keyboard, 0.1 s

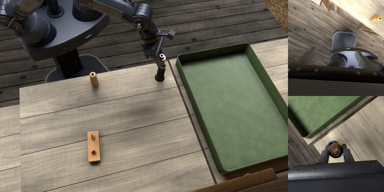R 117 755 575, 40 91 -12, -29 0 -96, 34. L -40 548 803, 0 100 0, -77 0 -64, 110. Base. Camera 904, 5 88 47, 100 -6 0

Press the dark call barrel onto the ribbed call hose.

R> d3 f2 w3 x34
